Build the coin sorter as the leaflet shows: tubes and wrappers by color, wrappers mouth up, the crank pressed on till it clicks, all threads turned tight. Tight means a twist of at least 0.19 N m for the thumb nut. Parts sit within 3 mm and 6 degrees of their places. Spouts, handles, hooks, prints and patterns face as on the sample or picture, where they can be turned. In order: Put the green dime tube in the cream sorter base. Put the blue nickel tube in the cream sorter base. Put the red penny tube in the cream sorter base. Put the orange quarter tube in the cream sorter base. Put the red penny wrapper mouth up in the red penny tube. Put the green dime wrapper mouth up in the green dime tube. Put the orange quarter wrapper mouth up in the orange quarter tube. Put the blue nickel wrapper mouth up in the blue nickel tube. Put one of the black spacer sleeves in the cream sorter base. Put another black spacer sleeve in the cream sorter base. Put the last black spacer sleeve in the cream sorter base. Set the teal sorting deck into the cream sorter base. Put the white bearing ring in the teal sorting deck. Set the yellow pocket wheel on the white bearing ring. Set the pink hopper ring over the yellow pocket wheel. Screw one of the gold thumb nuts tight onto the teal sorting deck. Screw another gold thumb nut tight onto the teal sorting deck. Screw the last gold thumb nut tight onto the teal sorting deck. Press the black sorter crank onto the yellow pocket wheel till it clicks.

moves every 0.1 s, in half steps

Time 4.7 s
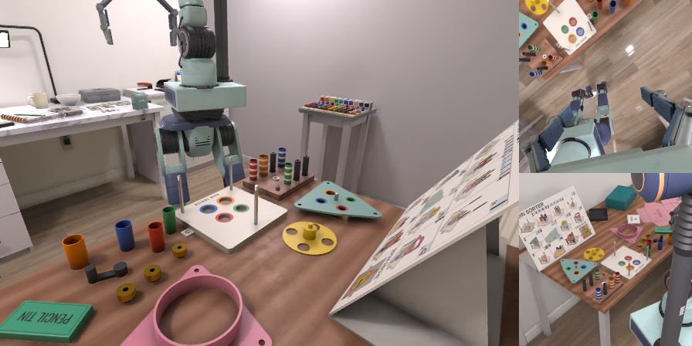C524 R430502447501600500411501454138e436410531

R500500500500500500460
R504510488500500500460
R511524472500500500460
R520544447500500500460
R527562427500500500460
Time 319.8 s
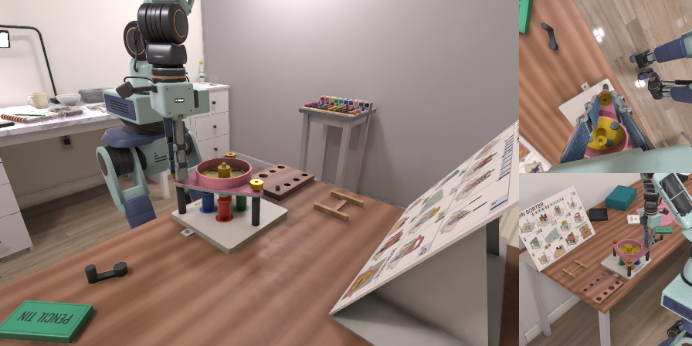C524 R461563393501600501453500588027e471432454

R494500498498610502500
R494500498498610502500
R494500498498610502500e545534518
R494500498498608502500
R494500498498594502500
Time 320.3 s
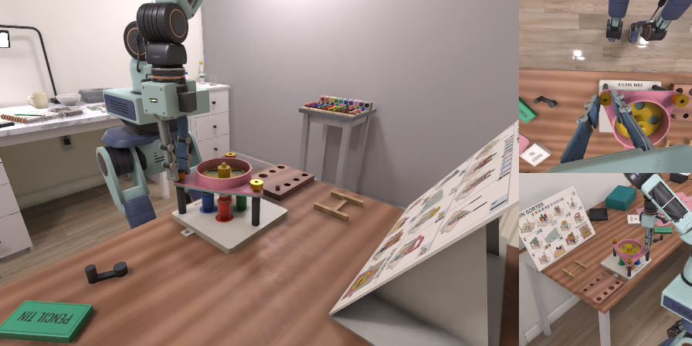C524 R461563393501600501549499587027e481439458

R494500498498576502500
R494500498498544502500
R494500498498516502500
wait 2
R500500500500500500500
hold
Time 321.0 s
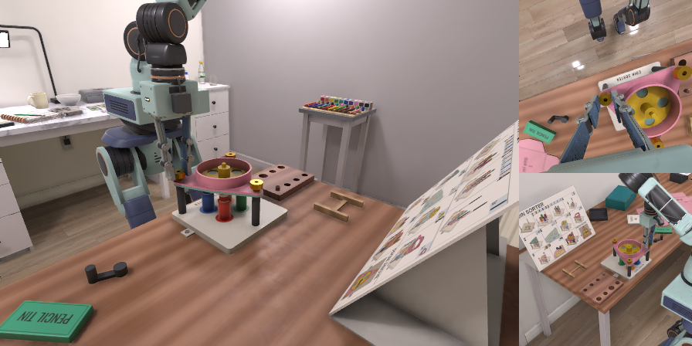C524 R461563393501600501571499570027e485442460

hold
hold
R496500500500464502510
R494500498500428502507
R494500498500406502500
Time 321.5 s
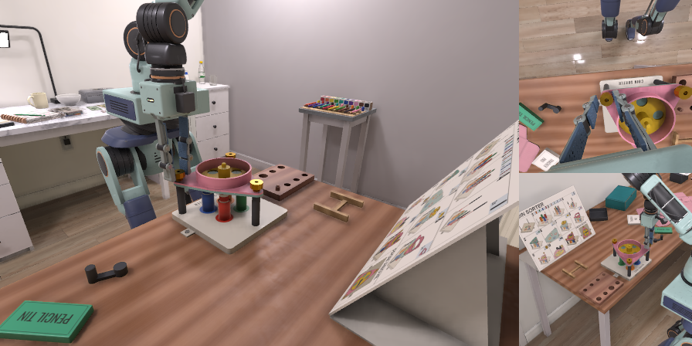C524 R460563393500600500551499586034e482440458

R498500500500394500500
R500500502500390500500e464472489
R500500502500388500500
R502500502502390500500
R500500500502390500500
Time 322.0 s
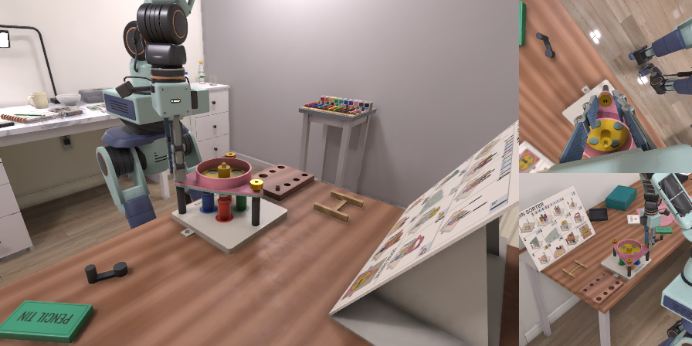C524 R460563393500600500445500583034e472432455

R500500498500388500500
R502500500500390500500
R502500502502390500500
R500500500502390500500e467488487
R500500500500390500500
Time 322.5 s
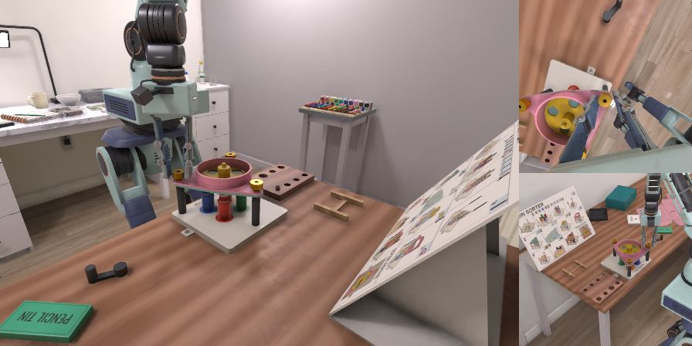C524 R460563393500600500400500496034e461427450

R502498500500390500500
R500500500502388500500
R500500500502390500500
R500500502500390500500
R500500502500388498500
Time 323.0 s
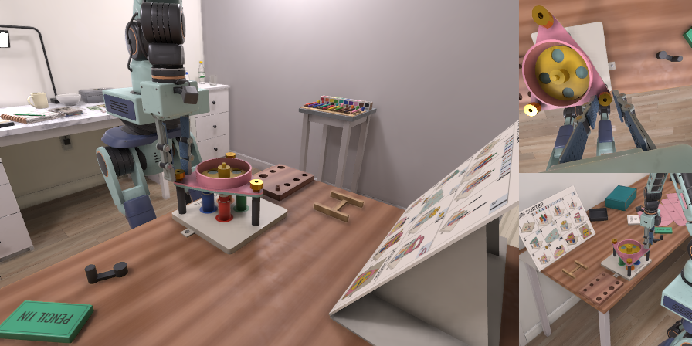C524 R460563393500600500453500412034e452424447

R500500500500388500500e475496487
R502500498500390500500
R502500500500392500500
R500500500502390500500
R500500500502390500500
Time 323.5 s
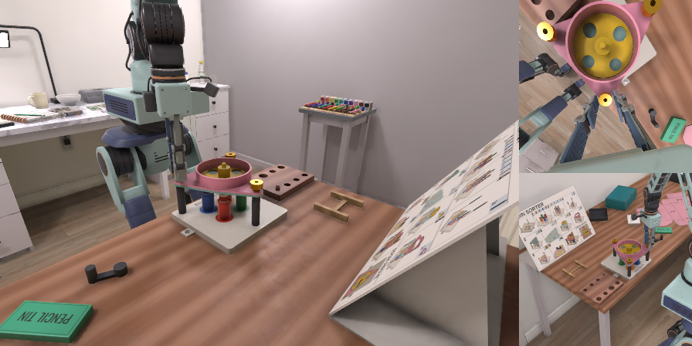C524 R460563393500600500552500415034e444423443

R502500500500390498500
R502500500500390498500e474498493
R500500502500392500500
R500500502500406500500
R500500500500426498483
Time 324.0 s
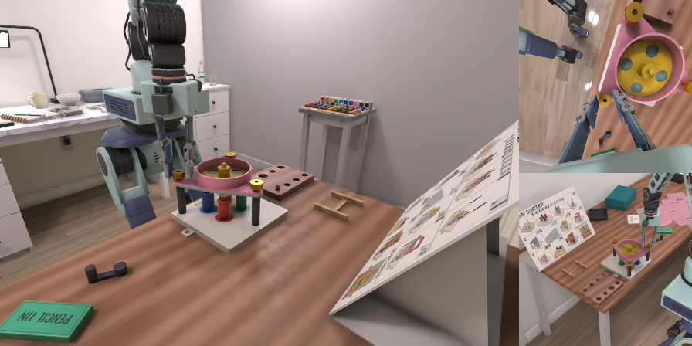C524 R460563393500600500600500493034e437423440

R500500500500462498500
R500500500500494500500
R502500500500506500500
hold
hold
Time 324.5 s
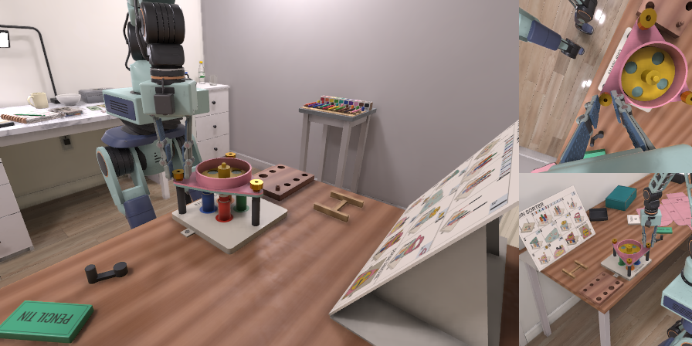C524 R460563393500600500600500501027e435423439

hold
hold
R502500500500534500500
R502500500500568500500
R502500500500588500500
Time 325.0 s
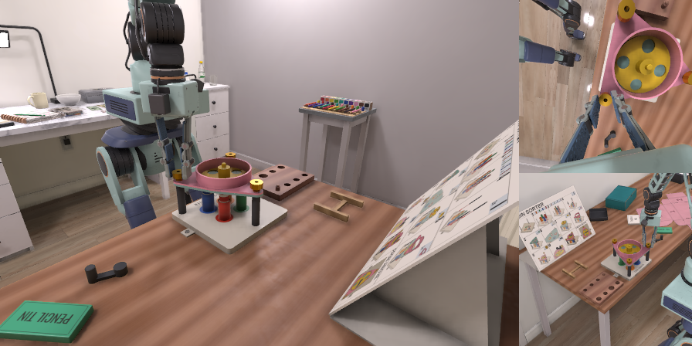C524 R460563393500600500595500469026e437423440

R502500500500598500500
R500500500500604502500
R500500500500606502500
R500500500500606500500
R500500500500604500500e535504513
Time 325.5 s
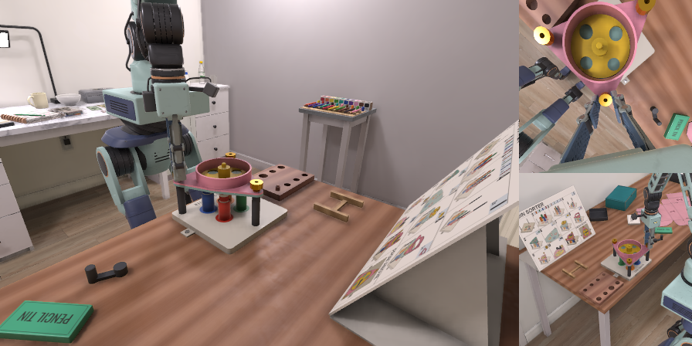C524 R460563393500600500529500404026e443423443

R500500500500604500500
R498500500500604502500
R498500500500604500500
R498500498500604500500
R498500498500604500500
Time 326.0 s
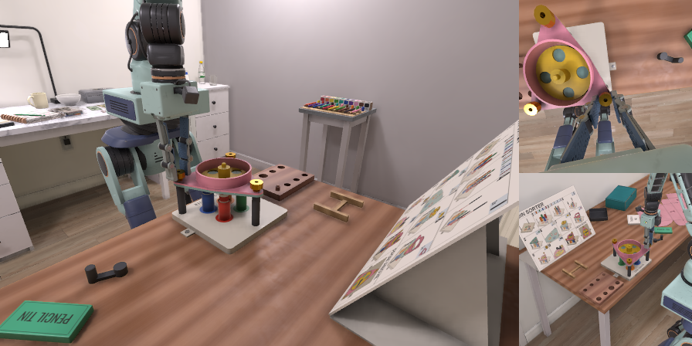C524 R460563393500600500445500416026e452424447

R498500498500602500500
R498500498500602500500
R498500498500604500500
R496500498500604500500
R496500498500604500500e541516514
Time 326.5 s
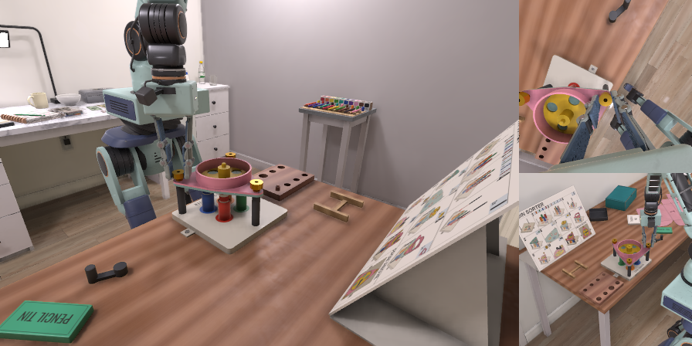C524 R460563393500600500400500507026e460427450

R496500498500604500500
R496500498498604500500
R496500498498604502500
R496500498498604502500
R496500498498606502500
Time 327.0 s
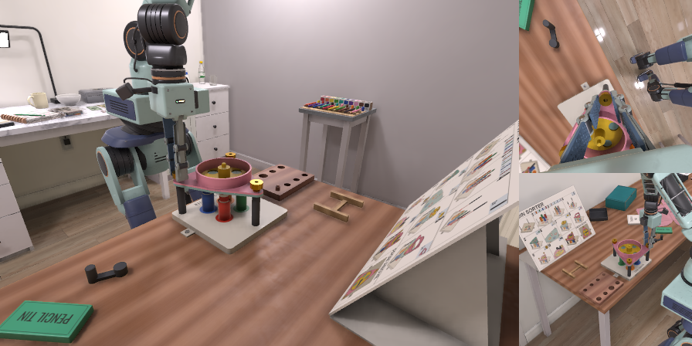C524 R461563393500600501441500581026e470432454

R496500498498604502500
R494500498498602502500
R494500498498600502500e541530518
R494500498498584502500
R494500498498564502500
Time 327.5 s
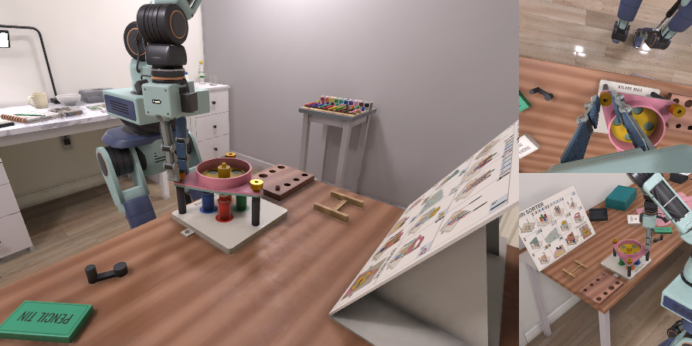C524 R461563393501600501533499595026e480438458

R494500498498552502500
R494500498498548502500
R494500498498550502500
R494500498498546502500
R494500498498528502500
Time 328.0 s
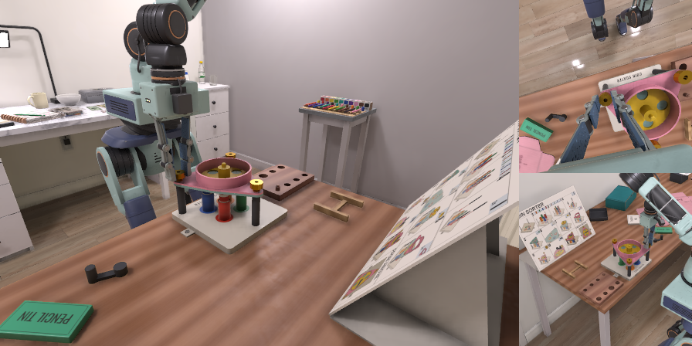C524 R461563393501600501569499572026e484442459

hold
hold
R500500500500500500500
hold
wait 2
R496500498498472502510
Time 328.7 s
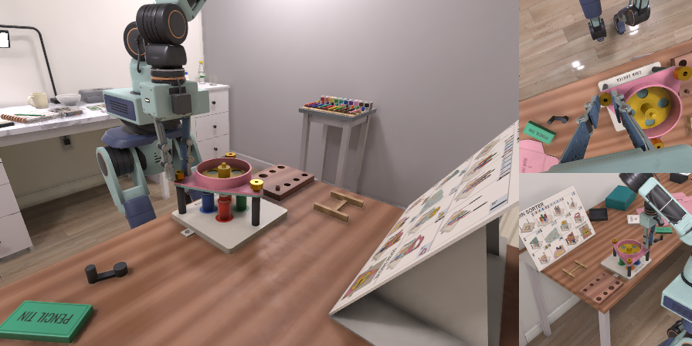C524 R461563393501600501569499572026e484442459

R494500498498442504508
R494500500500426502500
R500500500500418500500
R502500500500412500500
R502500502502410500500e472480491
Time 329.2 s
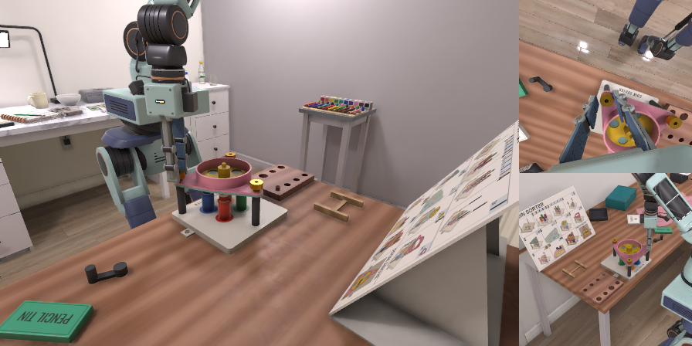C524 R460563393500600499511501599035e477436457

R500498500502412500500
R500500500500416500500
R500500500500426500500
R500500500500442500483
hold
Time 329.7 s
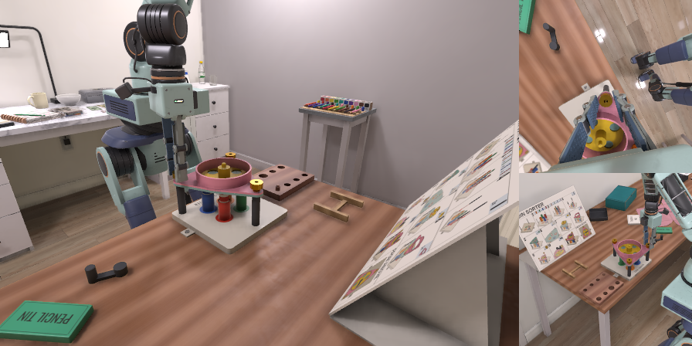C524 R460563393500600499441501580031e470431454

R500500500500502500500
R500500500500528500500
R500500500500544500500
R500500500500550500500
R500500500500552500500
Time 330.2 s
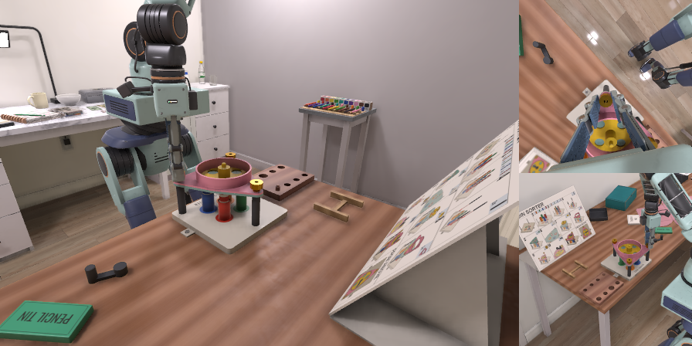C524 R460563393500600500469500595027e472433455

R500500500500552500500
R500500500500550500500
R500500498500552500500e526518509
R500500498500552500500
R500500498500552500500
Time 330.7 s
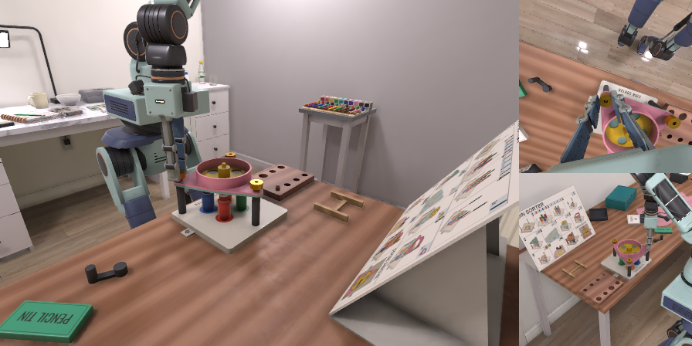C524 R460563393500600500516500599027e478437457

R500500500500486500500
hold
hold
hold
hold
R500500500500508500500
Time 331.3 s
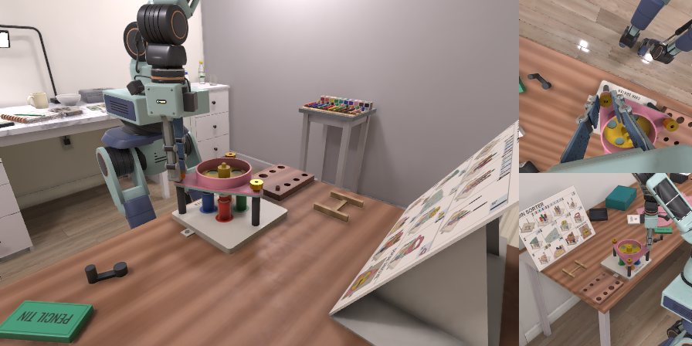C524 R460563393500600500506500600027e477436457

R500500500500518500500
R500500500500524500500
R500500500500522500500
R500500498500516500500
hold
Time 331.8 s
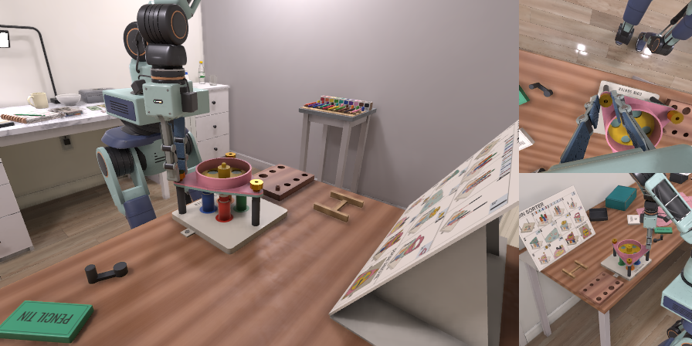C524 R460563393500600500520500598027e478437458

hold
R500500498500504500510
R500500498500504500507
hold
hold
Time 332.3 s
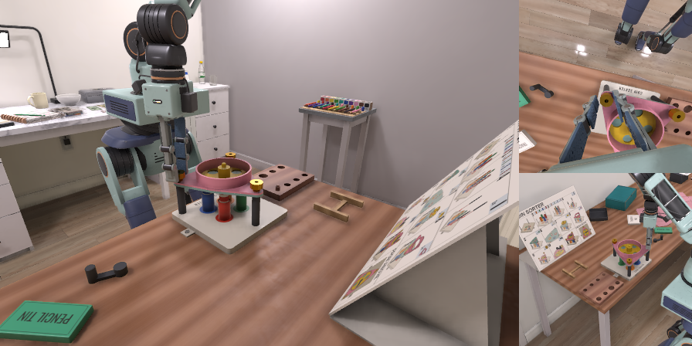C524 R460563393500600500521500598034e479437457

R500496502
R500478502500496500500
R498460494500492500506
R487456465500482500500
R475466433500472500500
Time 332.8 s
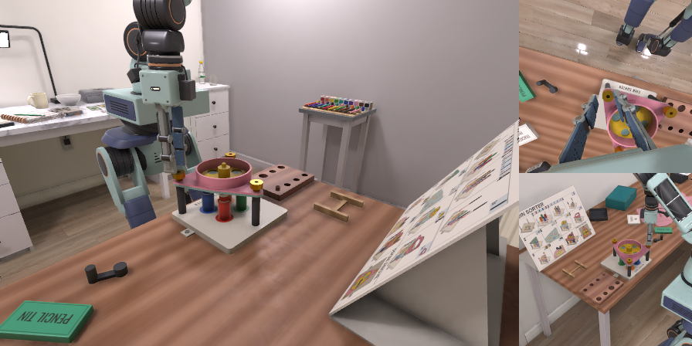C524 R459556390500600500515500599040e476435458

R466496409502464500500
R462528400502460500500e488544403
R462544398500460500500e484554399
R462546398498460498500e476556403
R462550398498460498500
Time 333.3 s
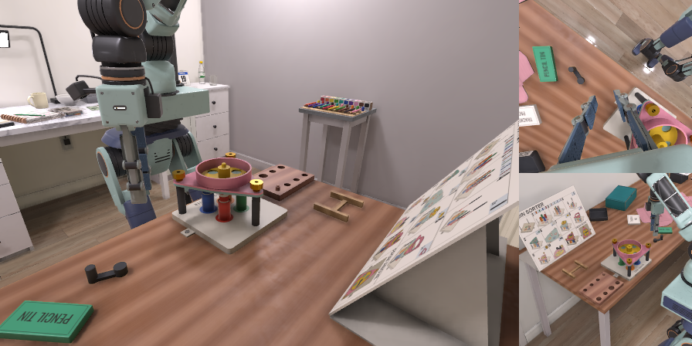C524 R450562364500600501479499598040e471446434

R466558405498462498500
R473564427498470498500
R482564451496480498500
R493552474496490500500
R498536492
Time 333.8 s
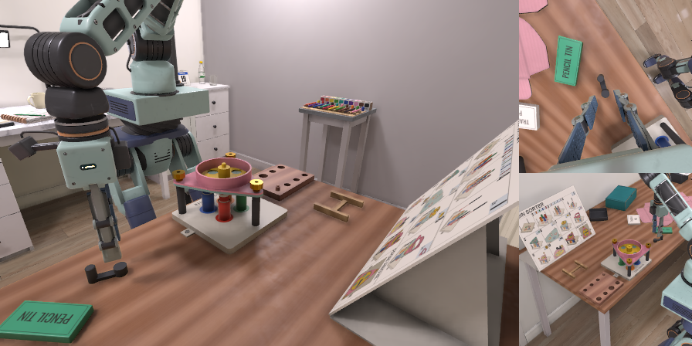C524 R443577346500600501457499590040e465461417

R502516500
hold
R500500500
hold
R502504500
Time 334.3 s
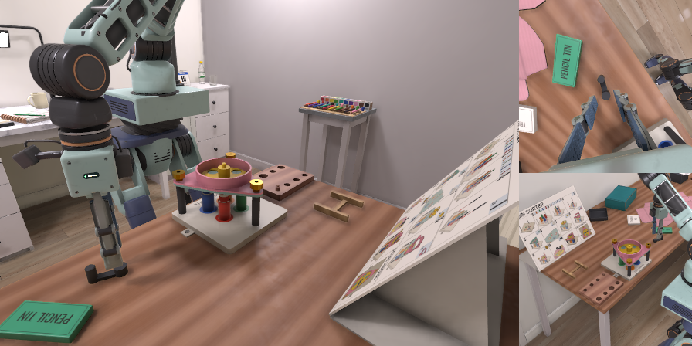C524 R443579346500600500457500590040e465462416

R506520502
R508538504500498500500
R506542502
R502532500
R500518500
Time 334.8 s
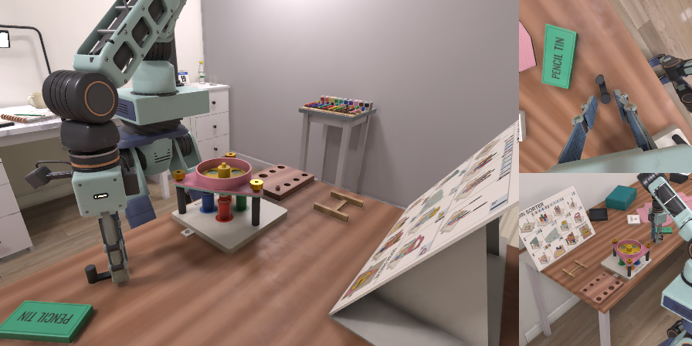C524 R445588347500600500456500590040e465466414

hold
hold
R500500502500500500460
hold
hold
hold
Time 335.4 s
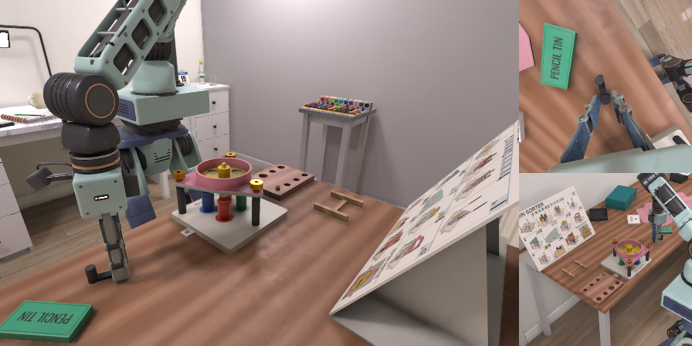C524 R445588347500600500456500590021e465466414

hold
hold
hold
hold
hold
hold
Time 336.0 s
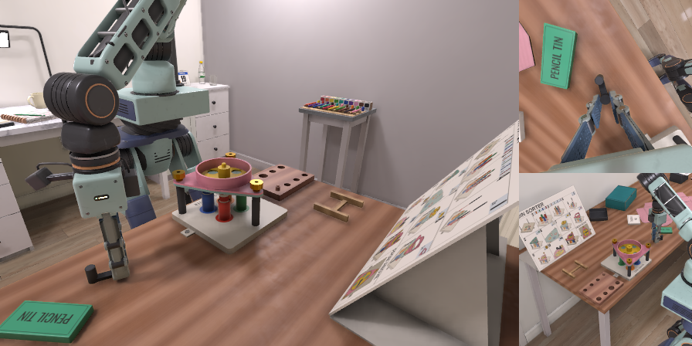C524 R445588347500600500456500590021e465466414

R500476500
R502448502
R511420512500496500500e509450534
R523404529500492500500e518438553
R542404550500488500500e523428569
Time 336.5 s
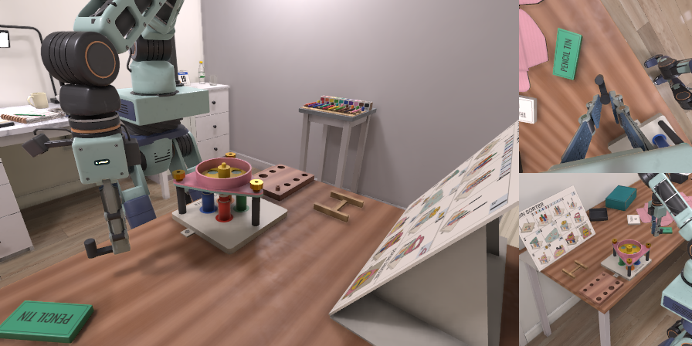C524 R447573350501600499453501588021e467456421

R557416568502484502500
R567436581502480502500
R570450587502478500500
R574458593502478500500
R574462593502478500500
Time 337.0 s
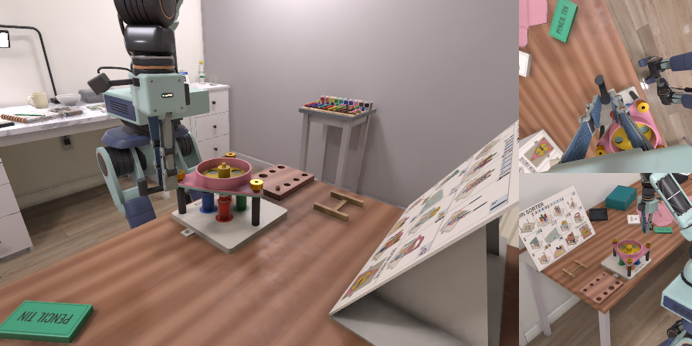C524 R464556372501600499438501579021e471437445

R576466593502478502500
R574470591502478500500
R567484583502480500500e501476568
R555500568502482500500
R536516544
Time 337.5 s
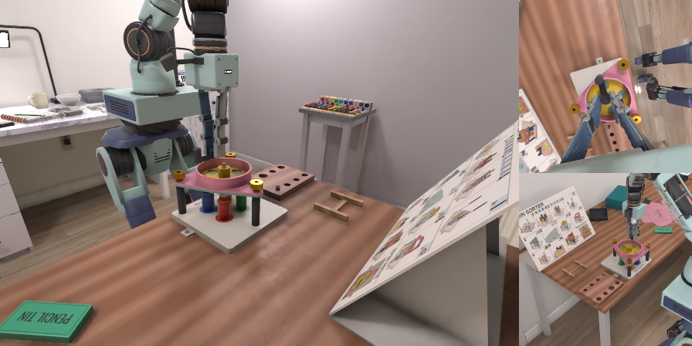C524 R482550396500600499424501565021e471428465

R515524519502496500500
R504518504
hold
hold
R504502504500502498500
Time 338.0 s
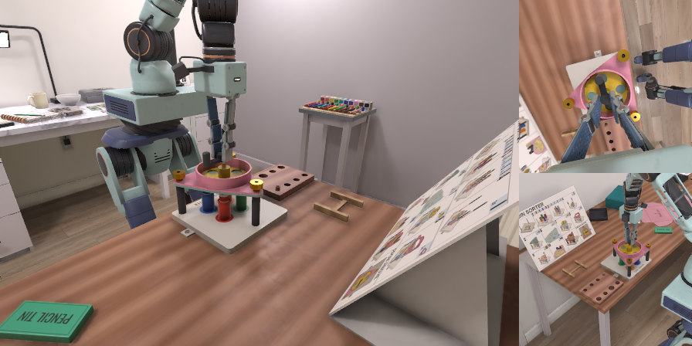C524 R484553398500600500423500564021e472429465

R506504506
R504504504
hold
R500500500
hold
hold
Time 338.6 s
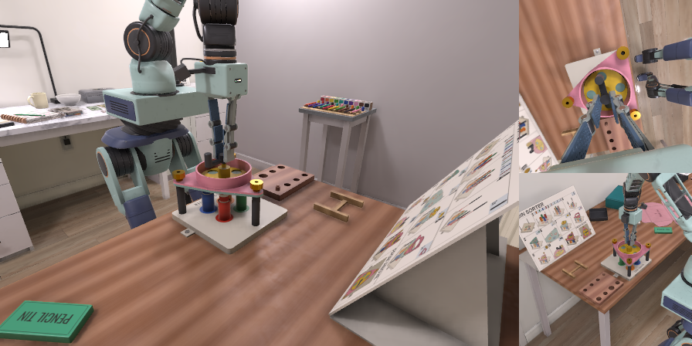C524 R485554399501600500424501565021e472429466

R500502500
R500504502
R500504502
R500504500
R498506498
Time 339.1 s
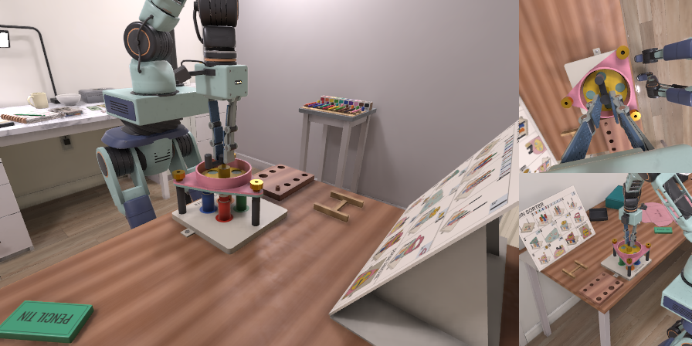C524 R485555399501600500424501565021e472430465

hold
R500504498
R500506500
R500508500
R500510500
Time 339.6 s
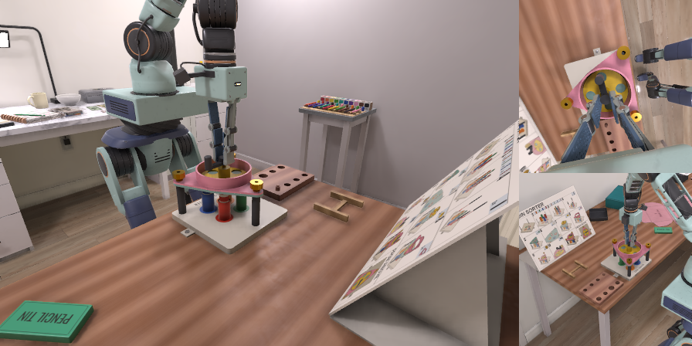C524 R485556399501600500424501565021e473430465

R500512500
R500510500
R500506502
R500506502
R500508500
R500510500
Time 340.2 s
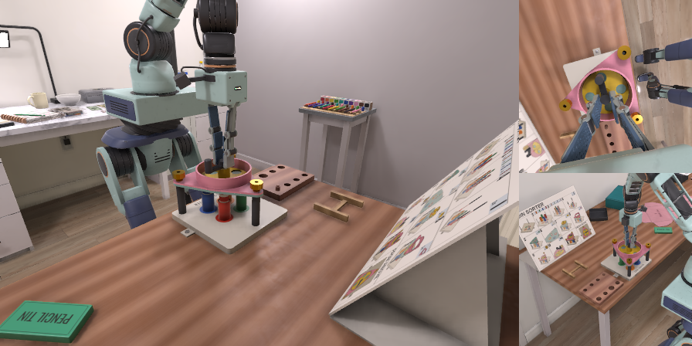C524 R485558399501600500424501565021e474431464

R500514500
R500516502
hold
R500502498
R500502500
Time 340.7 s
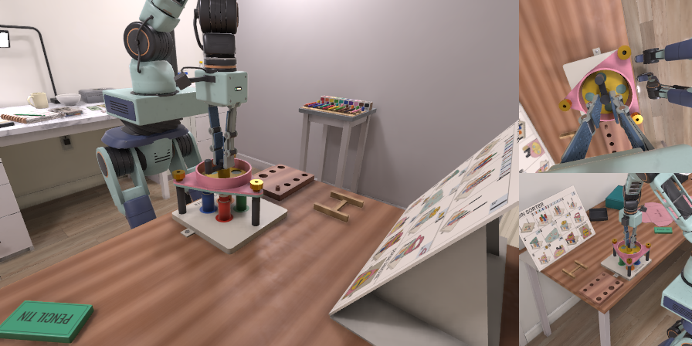C524 R485558399501600500424500565021e474431464

R500502500
hold
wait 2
R500502500500500500510
hold
hold
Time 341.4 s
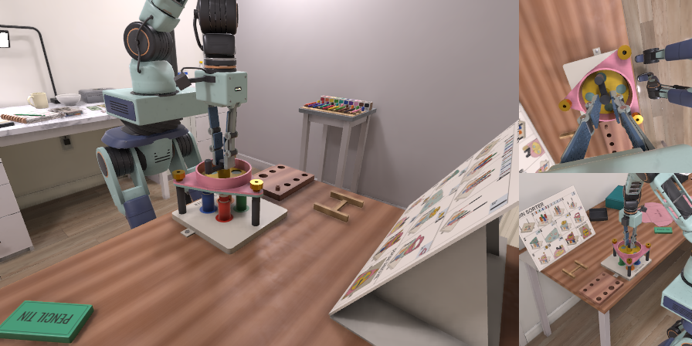C524 R485558399501600500424501565029e474431464

R500500500500502500500
hold
R500486500
R500464500500500500539
R498432504
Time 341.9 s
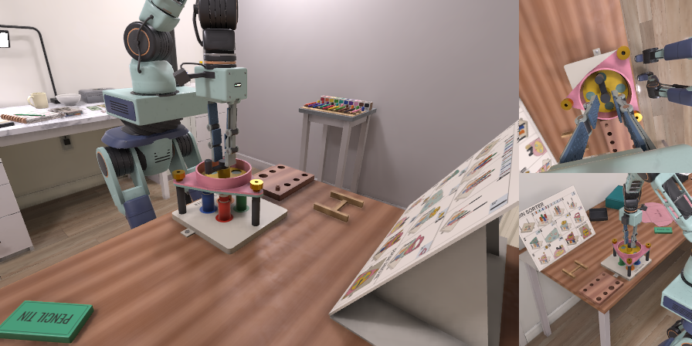C524 R485555399501600500424501565031e472429465

R494406510
R485404521
R477416533
R477440535
R481464527
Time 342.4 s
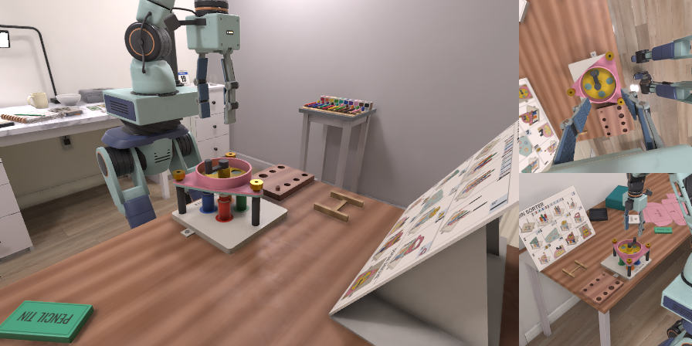C524 R480533405501600500424501565070e455418476

R489484514
R496496506
hold
hold
hold
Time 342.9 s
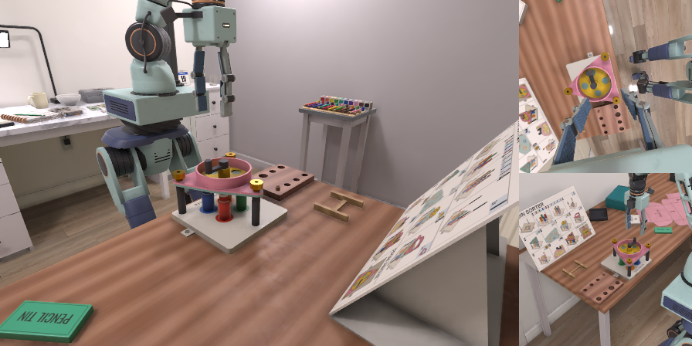C524 R479531407501600500424500565070e452416477

hold
hold
hold
hold
hold
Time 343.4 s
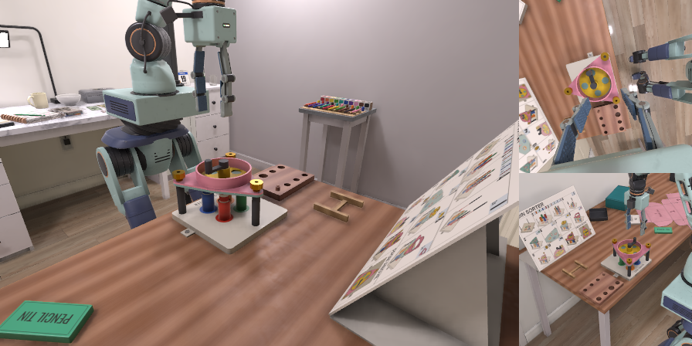C524 R479531407501600500424500565070e452416477

done
